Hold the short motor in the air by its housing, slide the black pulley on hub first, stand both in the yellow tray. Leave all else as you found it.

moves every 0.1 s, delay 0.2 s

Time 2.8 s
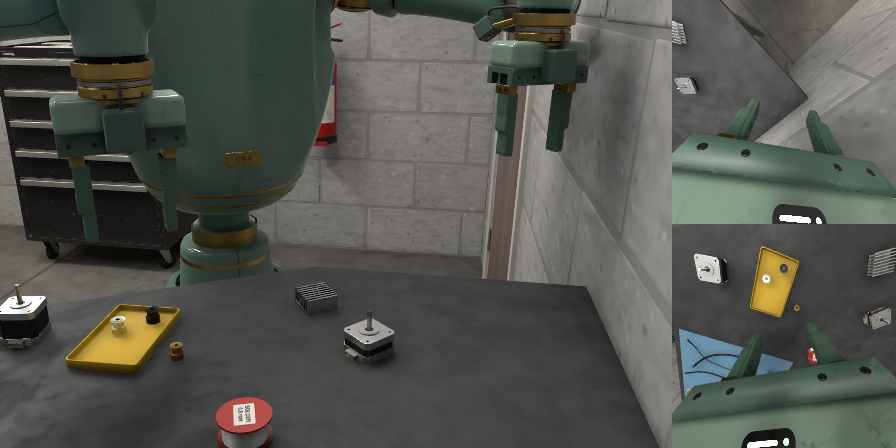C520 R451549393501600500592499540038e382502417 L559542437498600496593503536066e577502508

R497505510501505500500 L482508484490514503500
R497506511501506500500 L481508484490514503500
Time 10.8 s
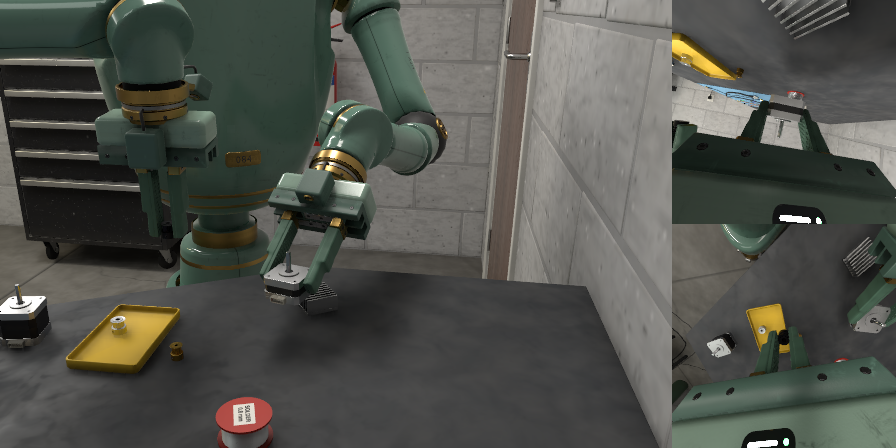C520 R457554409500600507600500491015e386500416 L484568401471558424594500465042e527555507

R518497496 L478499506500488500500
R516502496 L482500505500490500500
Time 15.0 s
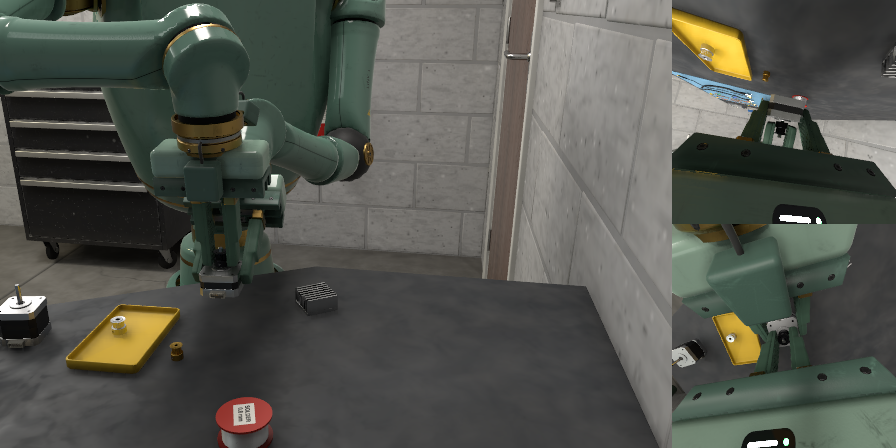C520 R469564407502600509600499493015e397508416 L469569405494558419600500493042e504559511

hold
hold
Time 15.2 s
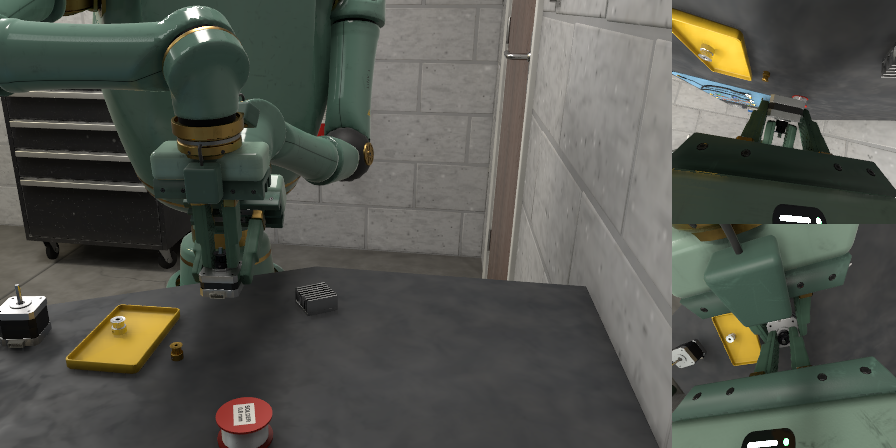C520 R469564407502600509600499493015e397508416 L469569405494558419600500493042e504559511

hold
R500500500500500500510
R500500500500500500504
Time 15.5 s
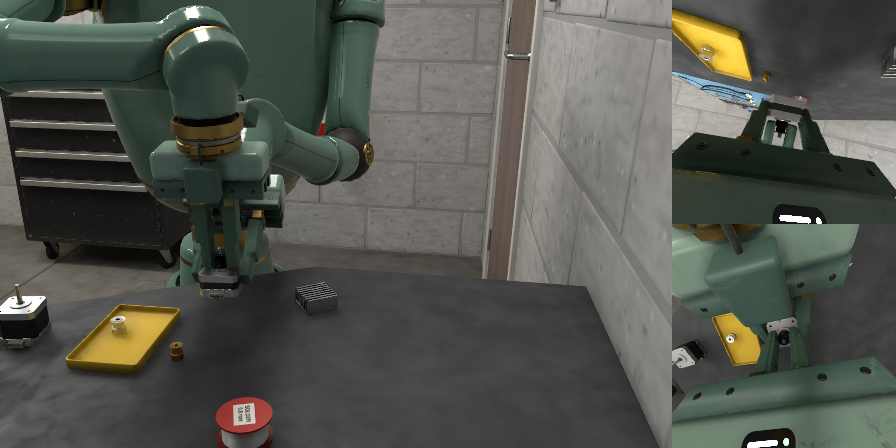C520 R469564407502600509600498493015e397508416 L469569405494558419600500493042e504559511

hold
hold
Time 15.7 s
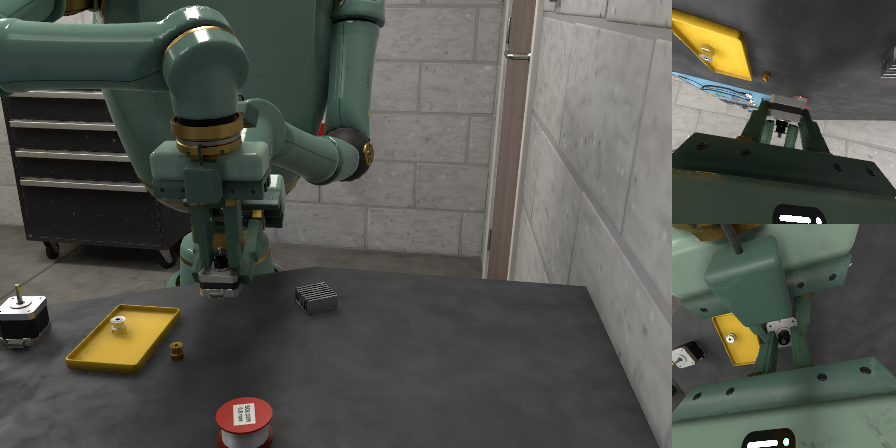C520 R469564407502600509600498493021e397508416 L469569405494558419600500493042e504559511

R500495501
R500487501
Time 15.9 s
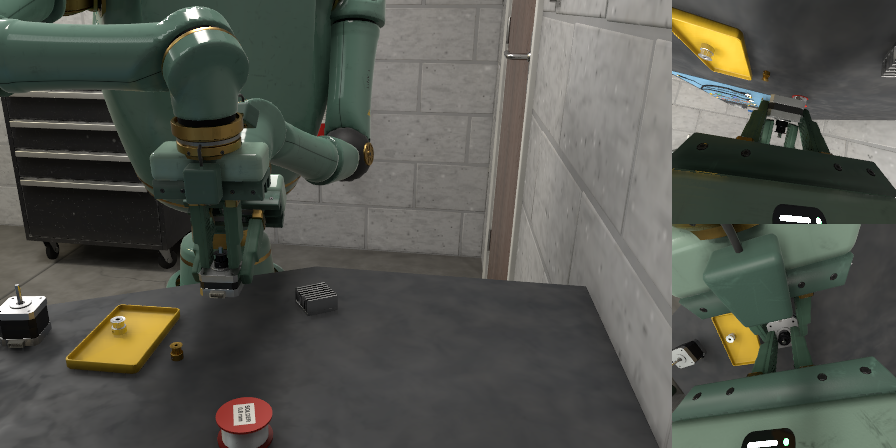C520 R469564407502600509600498493019e397508416 L469569405494558419600500493042e504559511

R500478498
R500470493
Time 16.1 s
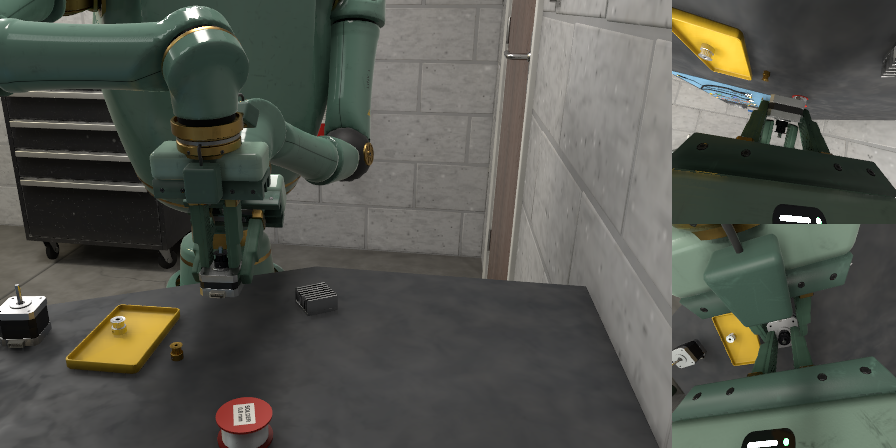C520 R469563407502600509600498493019e397507416 L469569405494558419600500493042e504559511

R499469486 L496499499e501499497
R498472478 L490499497500501500500e504496491
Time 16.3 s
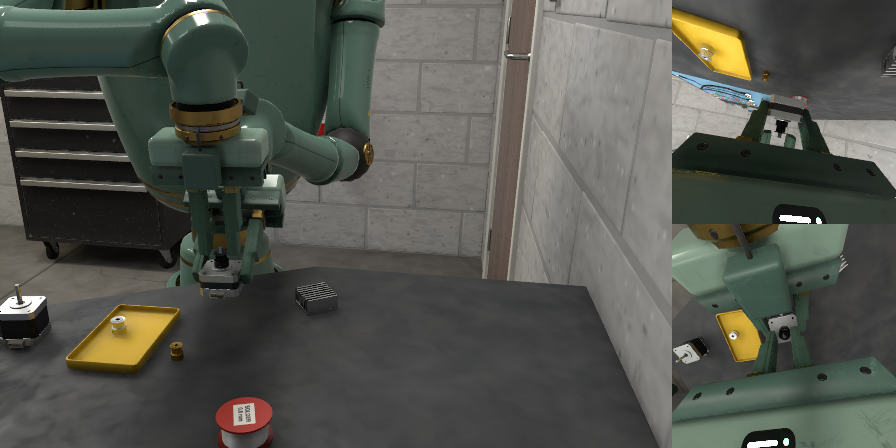C520 R469557406502600509600498493019e397502415 L469569405494558419600500493042e504559511

R498476475 L482499494e501494487
R498481477 L476499492500501500500e499491483
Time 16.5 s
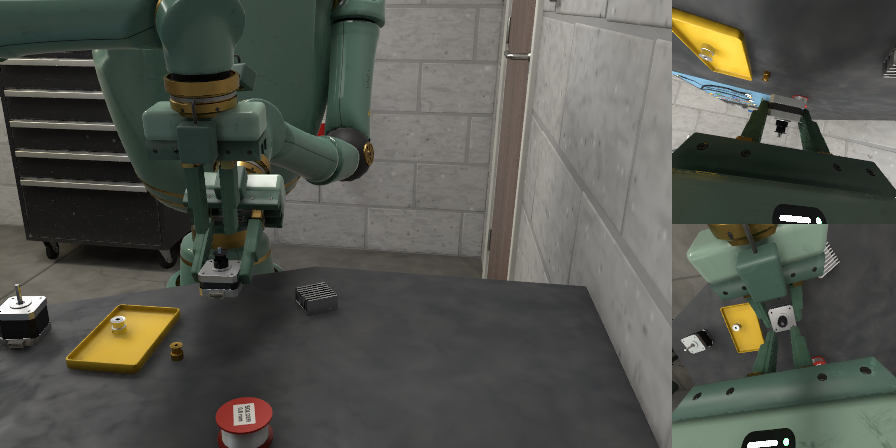C520 R469550402502600509600498493019e397498414 L468569404494558419600500493042e504558509

R499485482 L470499491500502501500e499487478
R499488487 L466499489500503501500e497483474
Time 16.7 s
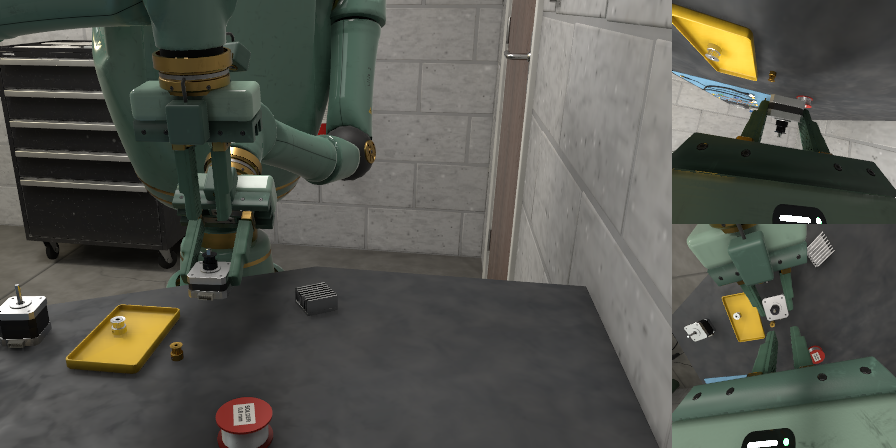C520 R468545397502600509600498493019e399496414 L463569402494558419600500492042e504556505

R499492492 L464500488e494481472
L466503489500503500500e493480473
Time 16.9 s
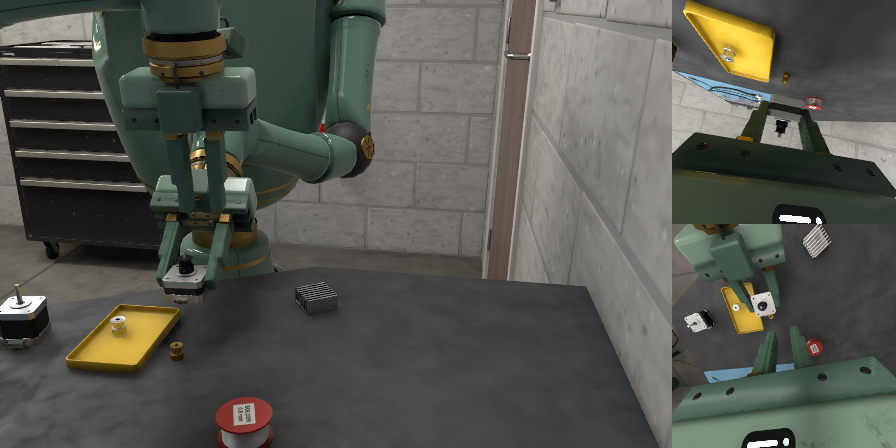C520 R468542393502600509600498493019e400494414 L457569400492558419600500491042e503553499

L472507491e495481478
L481511494500502501500e498485484
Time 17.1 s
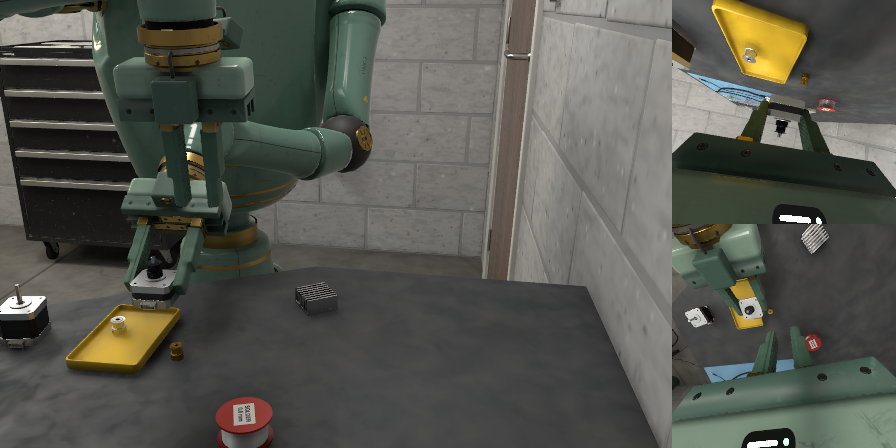C520 R468541392502600509600498493019e400494414 L451569398491558419599500490042e502551496

L490514497e500492491
L496514500e500498497
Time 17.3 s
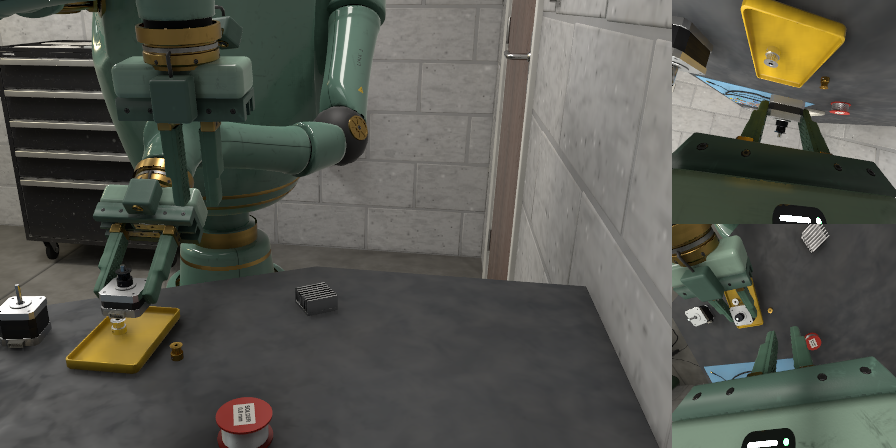C520 R468541391502600509600498493019e400494414 L444571395490558419599500488042e501546491

L499509501
L500503501
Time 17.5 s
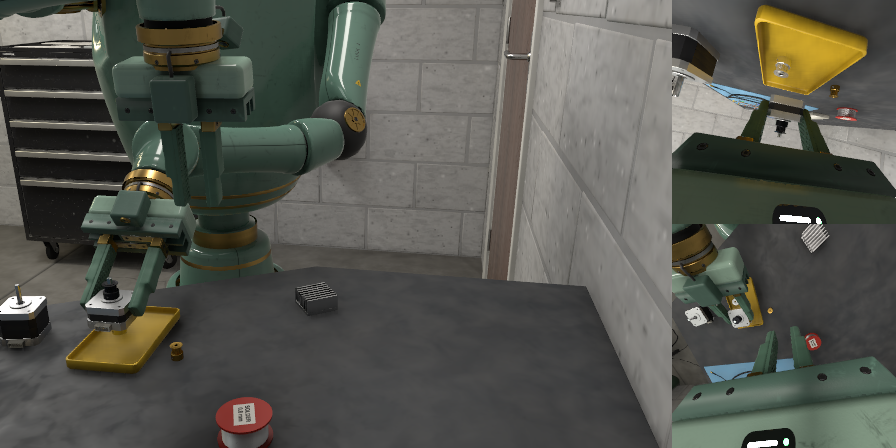C520 R468541391502600509600498493019e400494414 L442575394489558419599501487042e500544489

hold
hold
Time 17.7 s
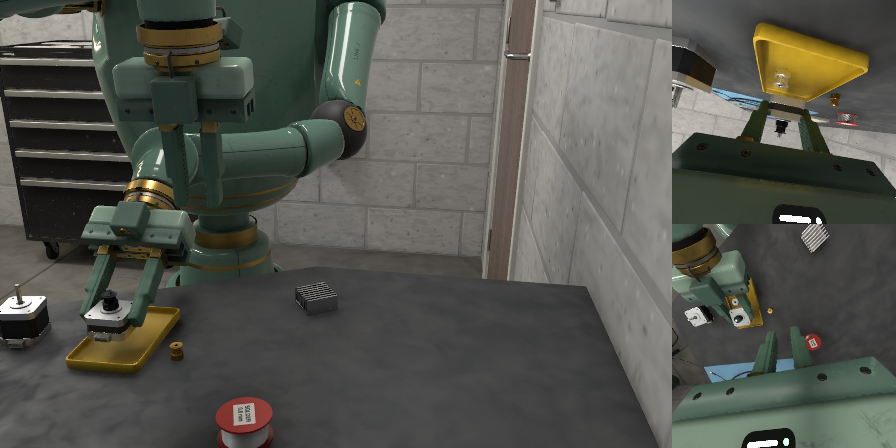C520 R468541391502600509600498493019e400494414 L442577394489558419599501487042e500544489

hold
L500500500
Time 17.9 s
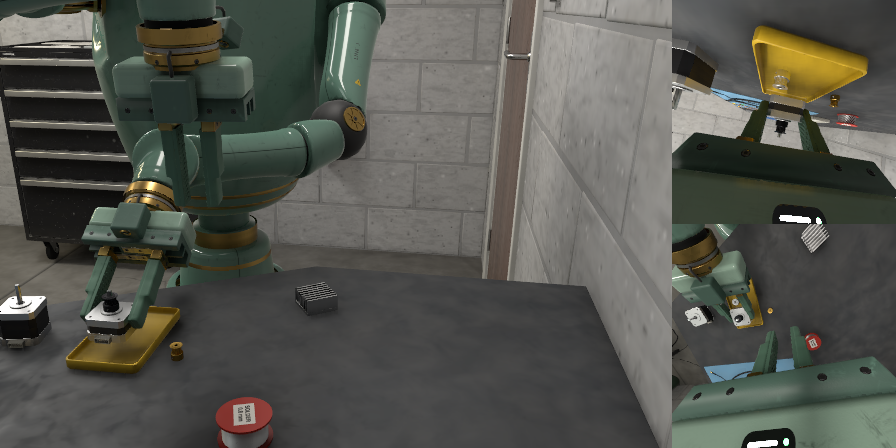C520 R468541391502600509600498493019e400494414 L442577394489558419599501487042e500544489

L501502499
L501503499
L501503500
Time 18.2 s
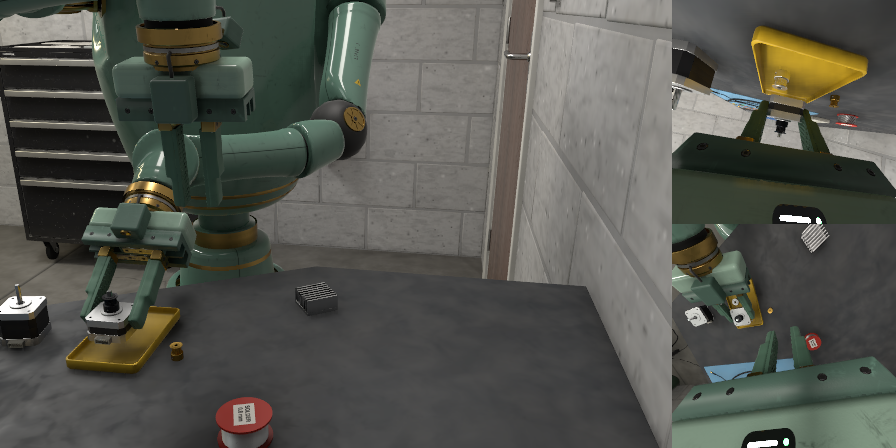C520 R468541391502600509600498493019e400494414 L442577394489558419599501487042e500544489

L500503500
L500504500
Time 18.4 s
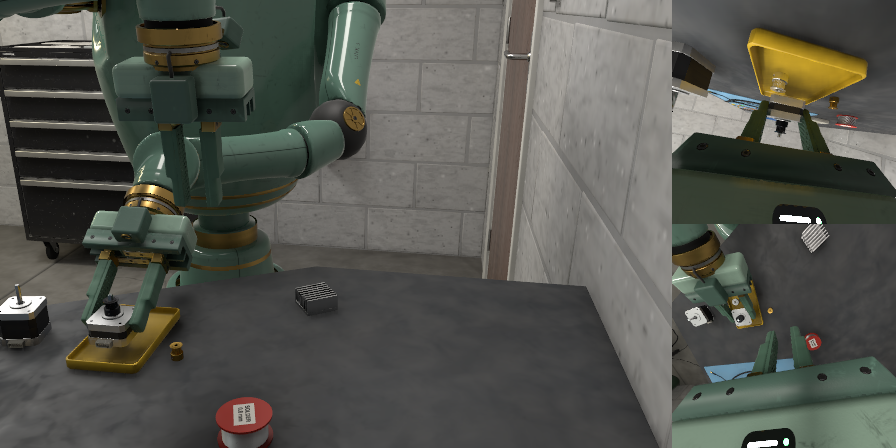C520 R468541391502600509600498493019e400494414 L442578394489558419599501487042e500544488

L500503501
L500503501
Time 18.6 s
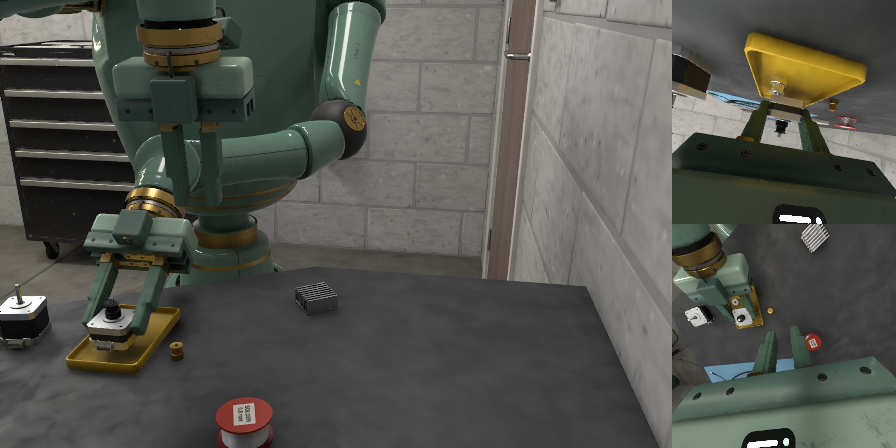C520 R468541391502600509600498493019e400494414 L442579394489558419599501487042e500544489

L500503501
L499503501
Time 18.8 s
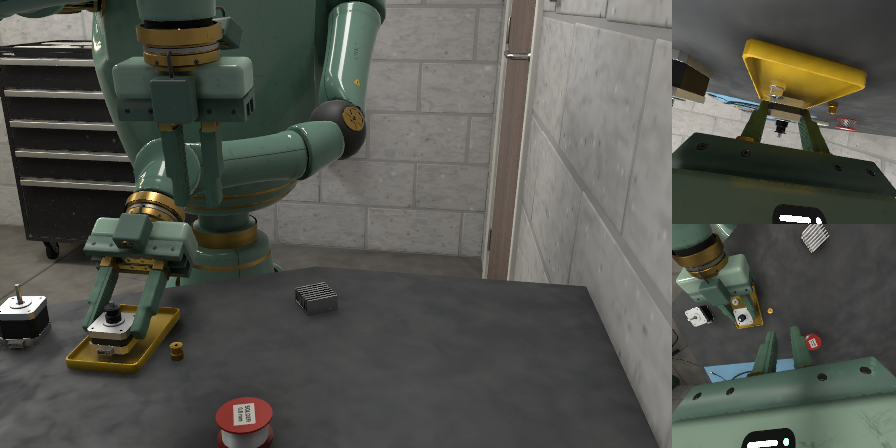C520 R468541391502600509600498493019e400494414 L442580394489558419599501487042e500544489

L499503500
L500502500
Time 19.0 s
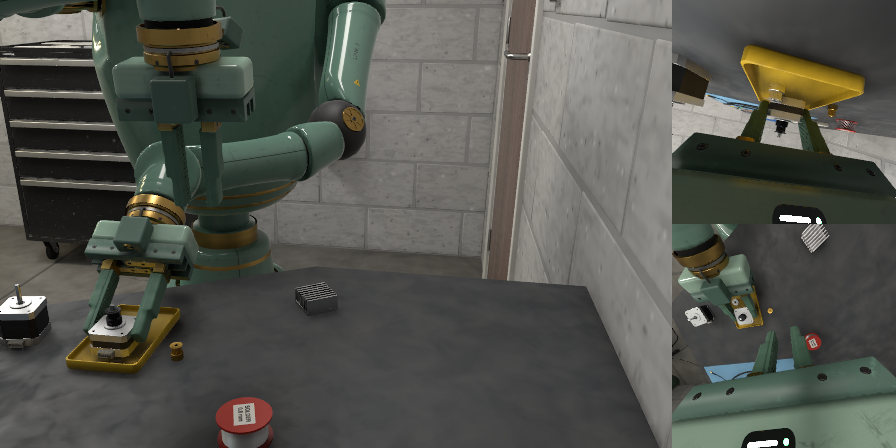C520 R468541391502600509600498493019e400494414 L442581394489558419599501487042e500544489

L500501501
L500502501e503497497
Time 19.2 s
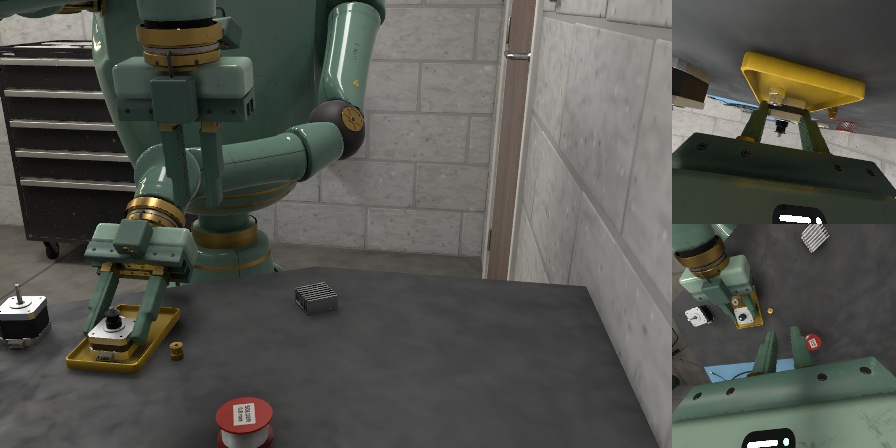C520 R468541391502600509600498493019e400494414 L442582394489558419599501487042e499544489

L500499501500500500500e500500500
hold
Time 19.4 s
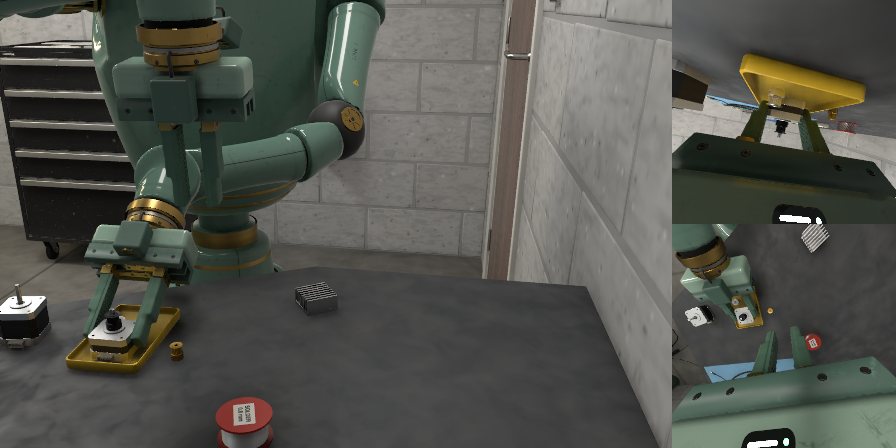C520 R468541391502600509600498493019e400494414 L442582394489558419599501487042e499544489

hold
hold
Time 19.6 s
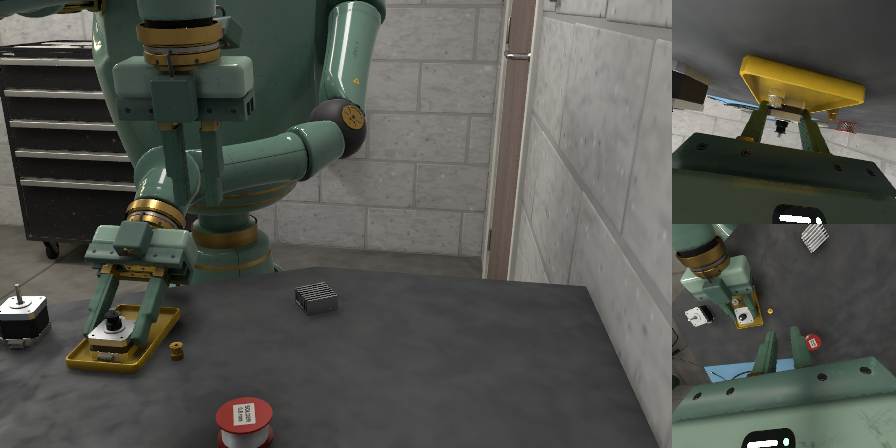C520 R468541391502600509600498493019e400494414 L442582394489558419599501487042e500544489

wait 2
L500499500500500500510
L500499500500500500506
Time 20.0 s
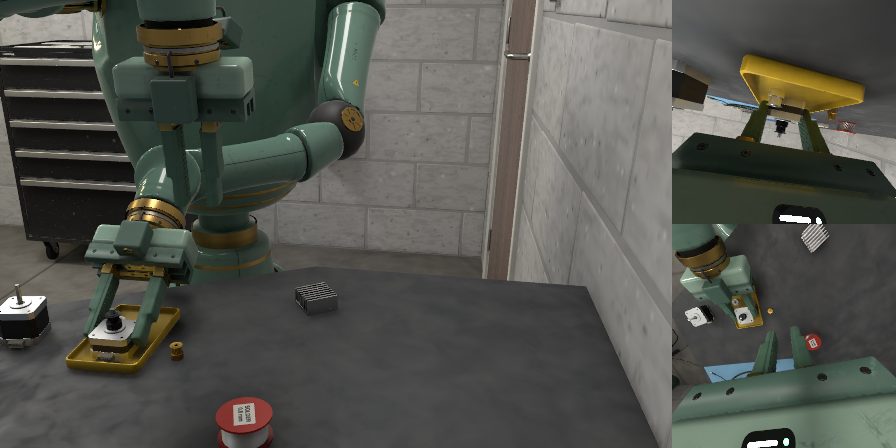C520 R468541391502600509600498493019e400494414 L442582394489558419599501487042e499544489

hold
hold
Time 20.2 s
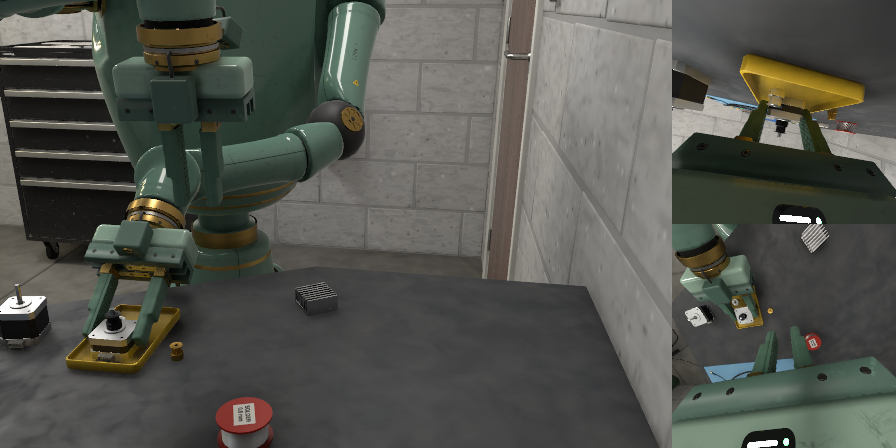C520 R468541391502600509600498493019e400494414 L442582394489558419599501487052e499544489

L500500501
hold
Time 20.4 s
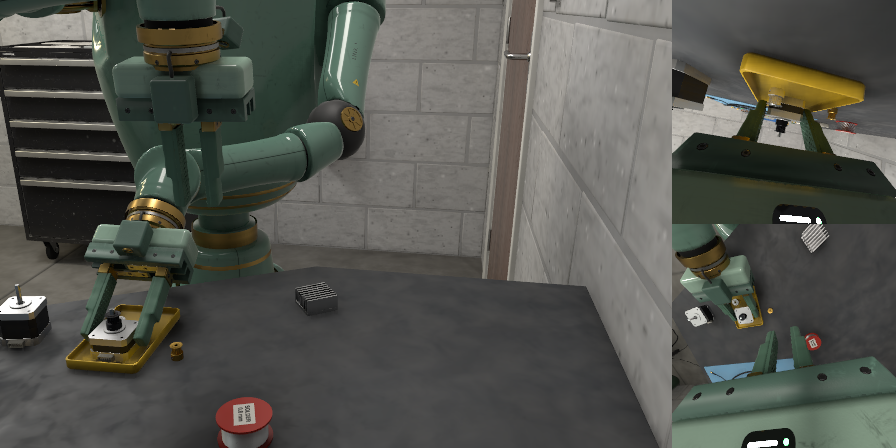C520 R468541391502600509600498493019e400494414 L442582394489558419599501487048e499544489

hold
L500495501
L500489503
L501483506
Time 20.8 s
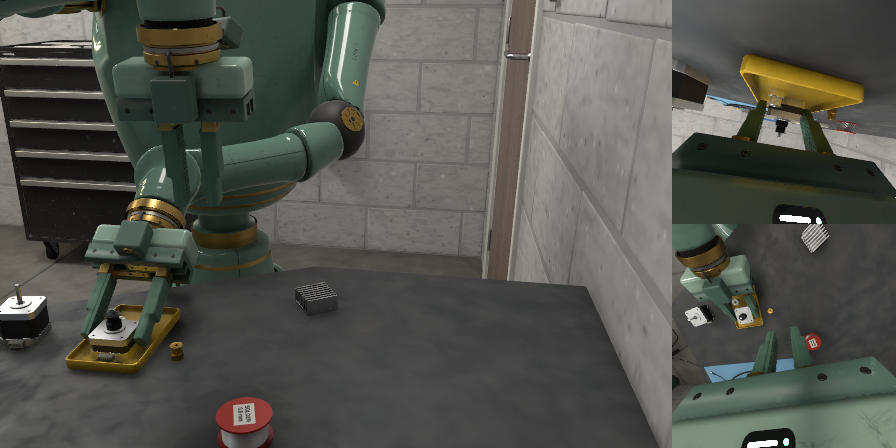C520 R468541391502600509600498493019e400494414 L442581394489558419599501487048e500545489

L502478508
L502473510
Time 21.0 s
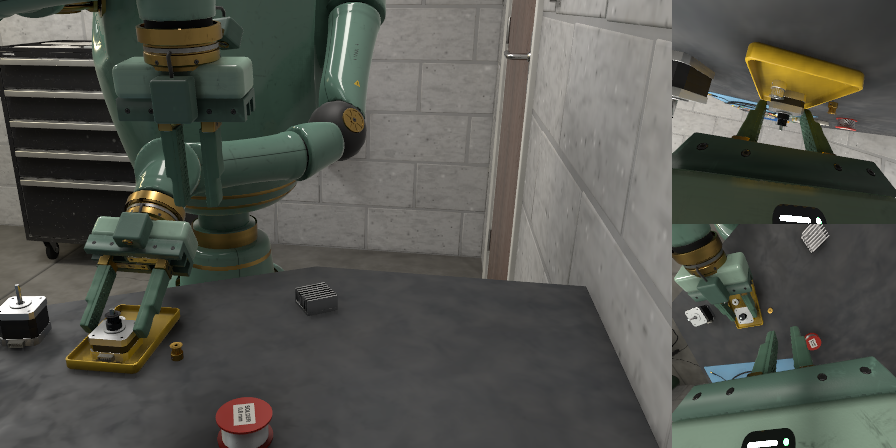C520 R468541391502600509600498493019e400494414 L442579395489558419599501487048e500545489

L502469513
L502469515e504504504
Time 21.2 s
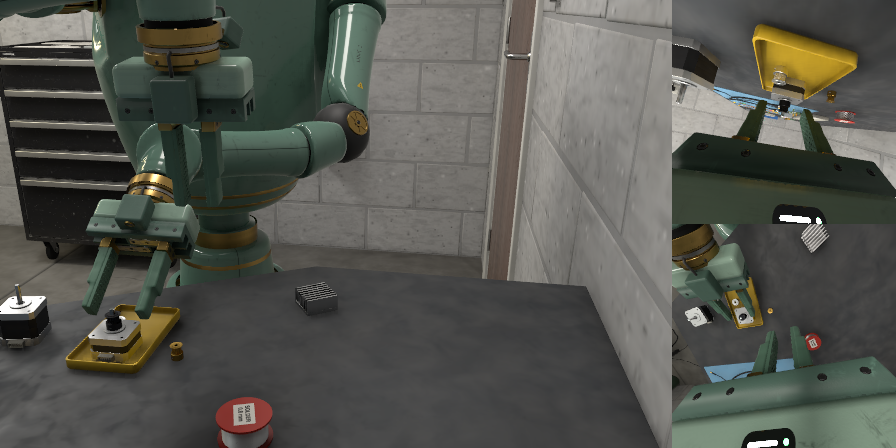C520 R468541391502600509600498493019e400494414 L443572397488558419599501487048e502546491

L502470515e503503503
L501476513
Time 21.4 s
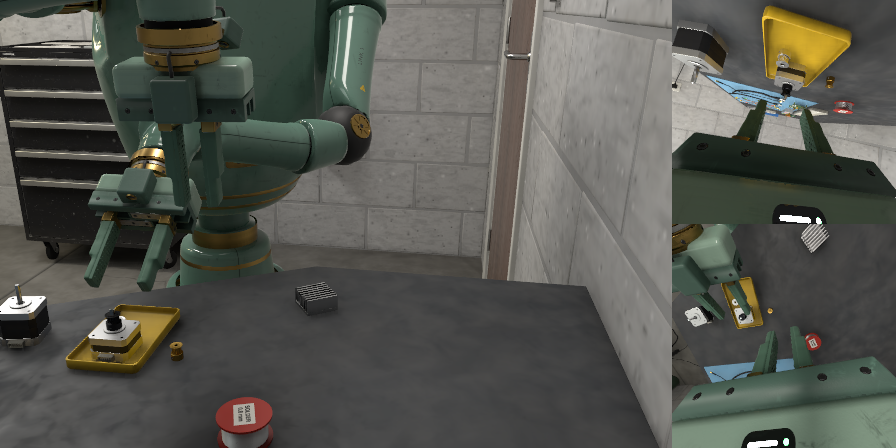C520 R468541391502600509600498493019e400494414 L443567400488558419599501486048e502547491

L501482510
L500489506
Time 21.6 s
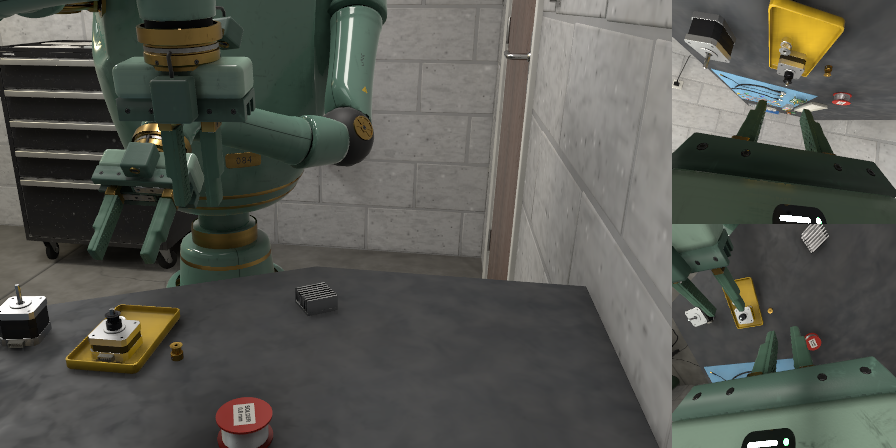C520 R468541391502600509600498493019e400494414 L443559404488558419599501486048e503548492

L500496502
hold
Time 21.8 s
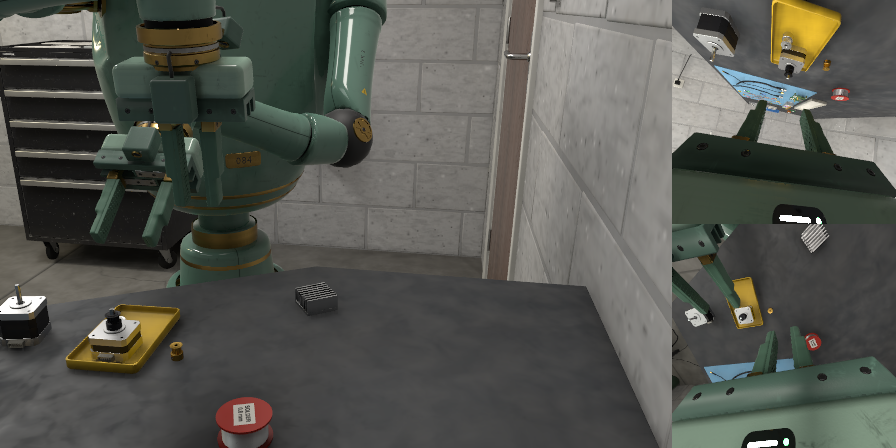C520 R468541391502600509600498493019e400494414 L444557405489558419599501487048e503548493

hold
hold
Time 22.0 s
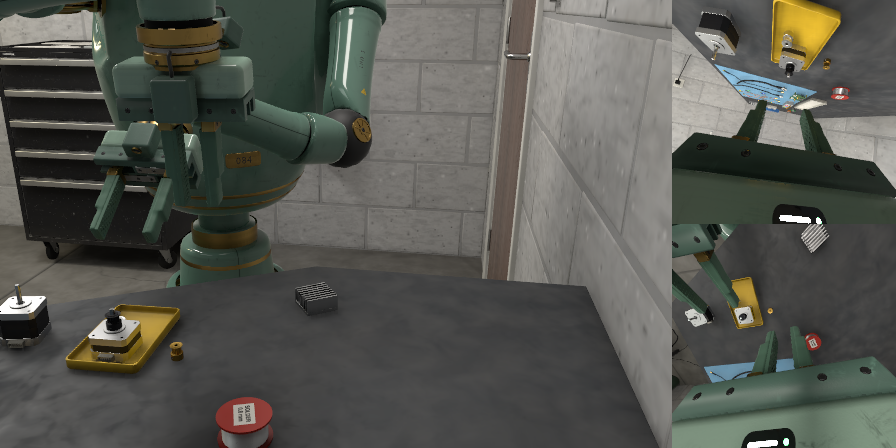C520 R468541391502600509600498493019e400494414 L444557405489558419599501487048e502548493

hold
hold
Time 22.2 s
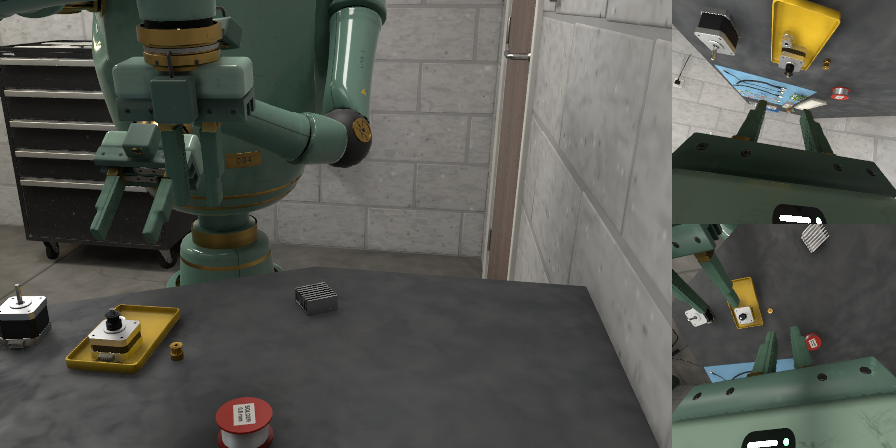C520 R468541391502600509600498493019e400494414 L444557405489558419599501487048e502548493

hold
hold
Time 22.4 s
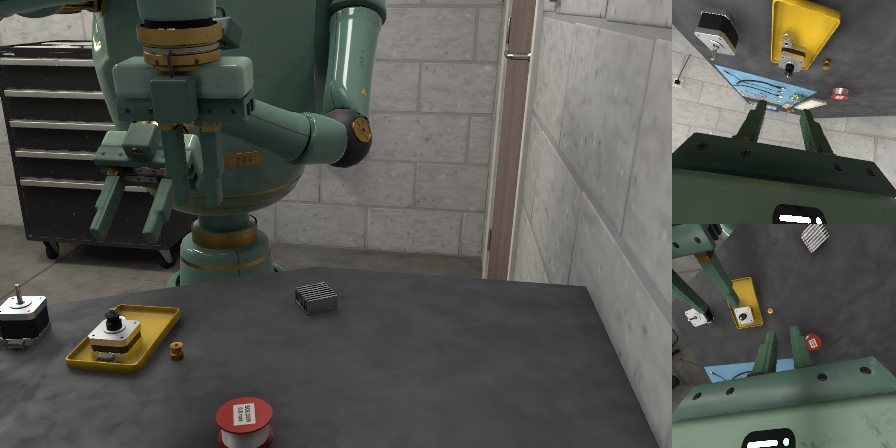C520 R468541391502600509600498493019e400494414 L444557405489558419599501487048e502548493

hold
hold
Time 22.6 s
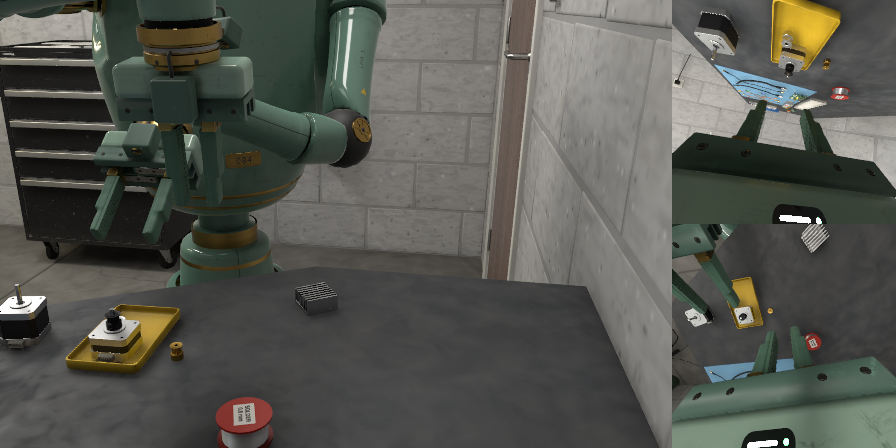C520 R468541391502600509600498493019e400494414 L444557405489558419599501487048e502548493

done
